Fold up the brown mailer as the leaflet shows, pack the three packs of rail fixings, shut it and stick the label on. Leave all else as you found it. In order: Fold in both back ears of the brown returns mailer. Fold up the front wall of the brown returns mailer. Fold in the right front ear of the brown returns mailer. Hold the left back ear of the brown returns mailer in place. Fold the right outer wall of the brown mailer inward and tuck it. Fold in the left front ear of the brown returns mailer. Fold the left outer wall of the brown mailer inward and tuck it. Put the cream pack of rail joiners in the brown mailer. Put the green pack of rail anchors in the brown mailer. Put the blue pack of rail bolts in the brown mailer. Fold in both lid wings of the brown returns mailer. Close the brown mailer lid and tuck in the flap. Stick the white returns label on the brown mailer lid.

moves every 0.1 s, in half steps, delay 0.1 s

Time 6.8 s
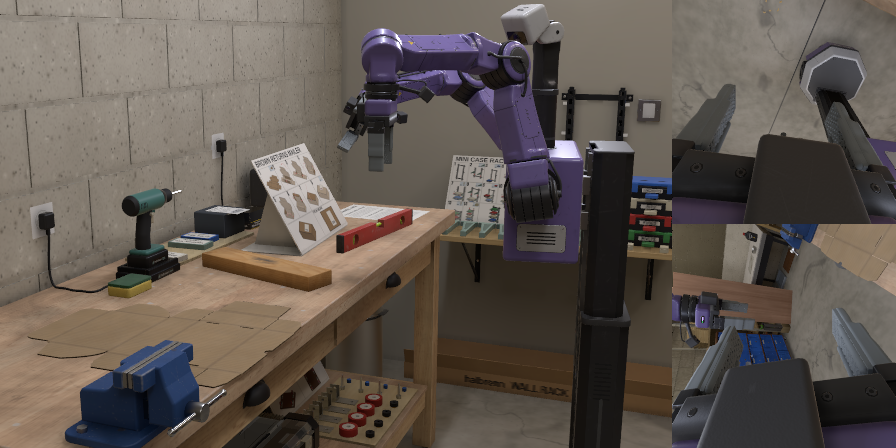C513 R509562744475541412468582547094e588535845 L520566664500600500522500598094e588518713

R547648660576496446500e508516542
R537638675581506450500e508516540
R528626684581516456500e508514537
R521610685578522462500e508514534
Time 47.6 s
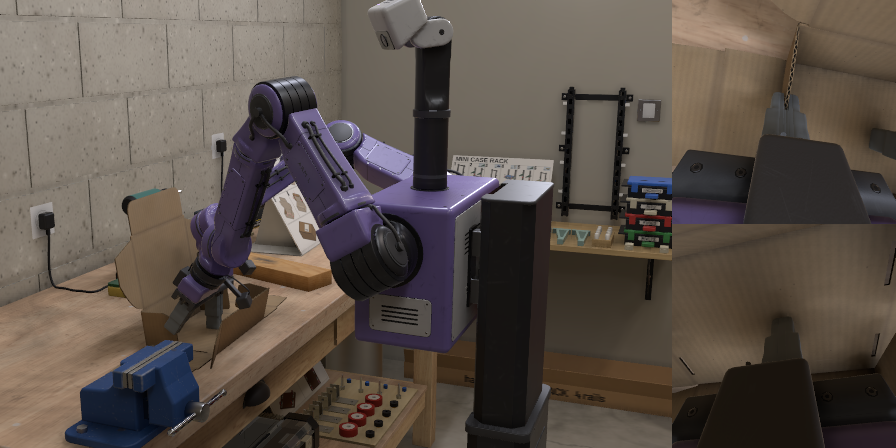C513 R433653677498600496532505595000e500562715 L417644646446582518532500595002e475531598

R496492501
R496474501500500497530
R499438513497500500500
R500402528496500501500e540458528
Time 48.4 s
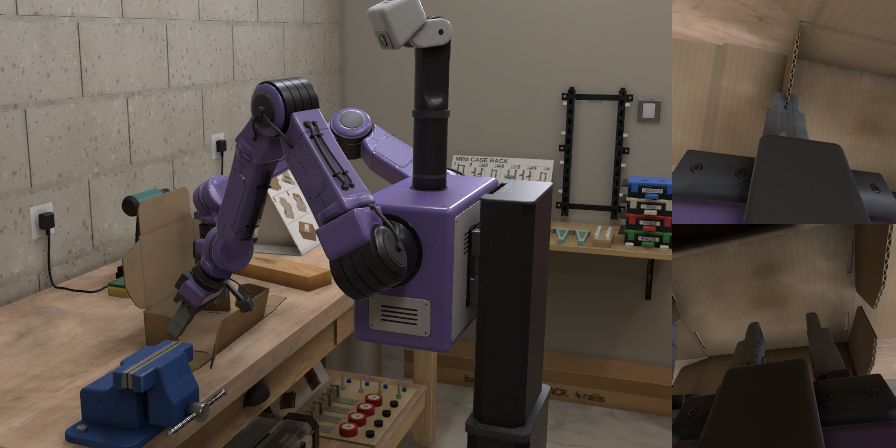C513 R435634683497600493532508594060e509553722 L418645646446582518532500595001e476531598

R538442632500500497500e576486565
R544470646e576496565
R547502648504500496500e571512565
R547534646e565526562
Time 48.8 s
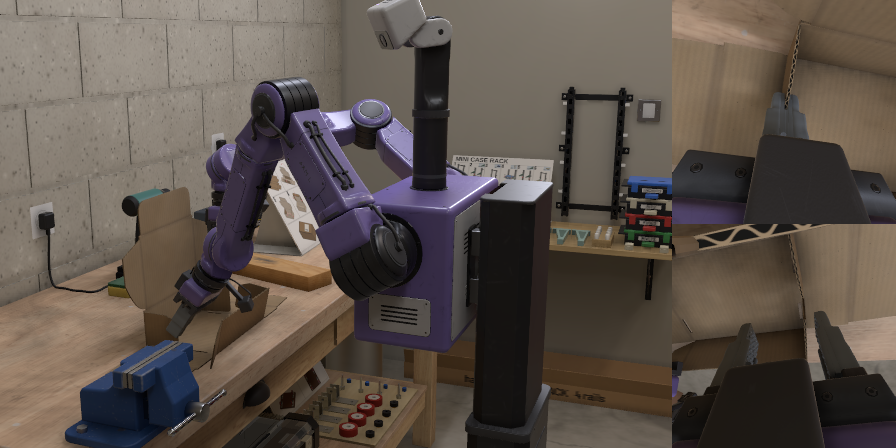C513 R440624701497600492532508594060e521552732 L418645646446582518532500595001e476531598

R542570633e552540558
R538598617e540550551
R531608599e528550542
R524604581e521550535
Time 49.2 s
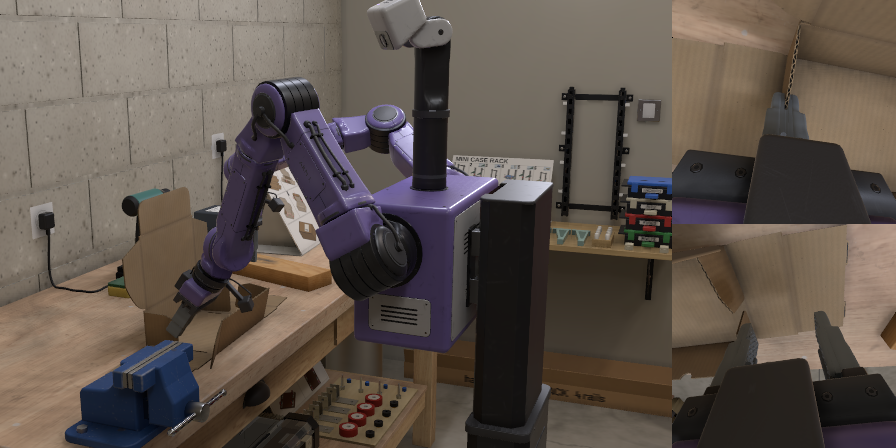C513 R446631719498600494532507594060e526556738 L418645646446582518532500595001e476531598

R518588564
R513568547
R507546533
hold
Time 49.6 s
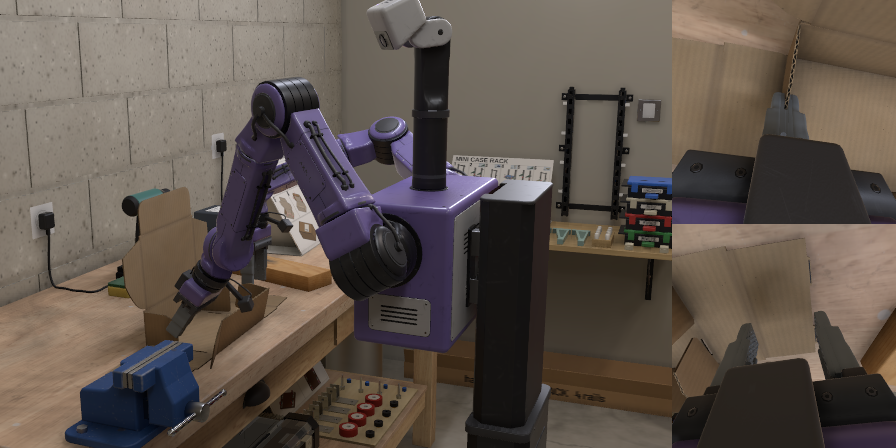C513 R450646730498600494532507594060e529564743 L418645646446582518532500595001e476531598

hold
hold
hold
hold
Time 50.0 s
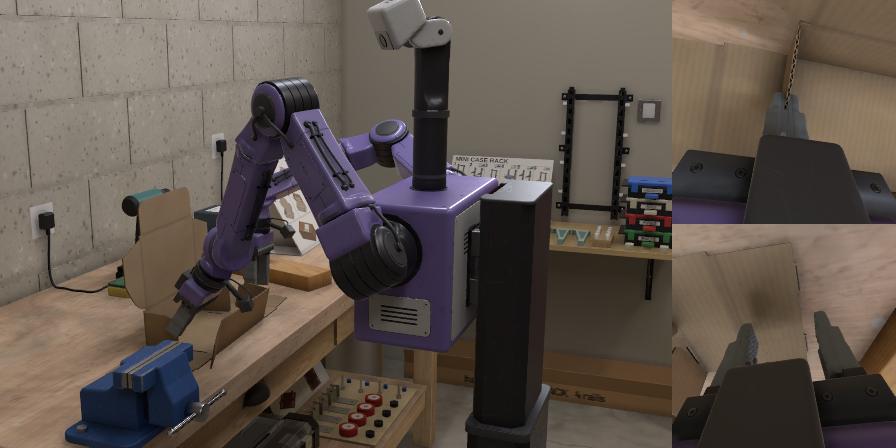C513 R451648732498600494532506594060e529564744 L418645646446582518532500595001e476531598

hold
R494524497
R493540493
R494546489
R492536486
R492522486
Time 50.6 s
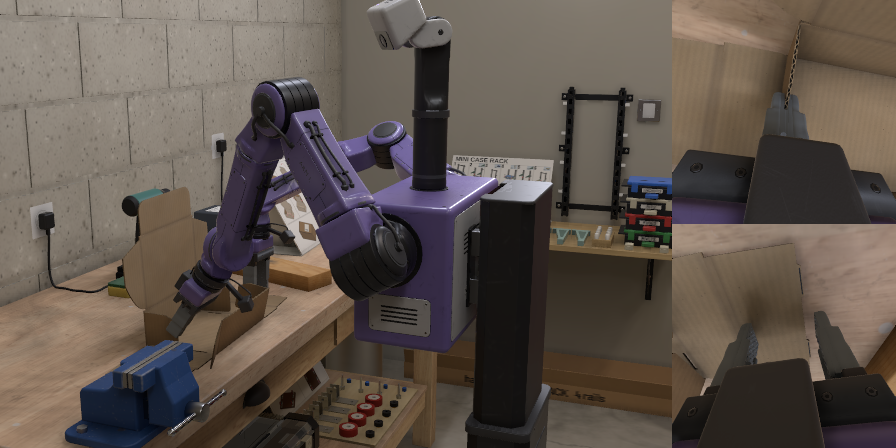C513 R451652730498600494532506594060e528566743 L418645646446582518532500595001e476531598

R490512484
R489506483
R489506480
R490504484
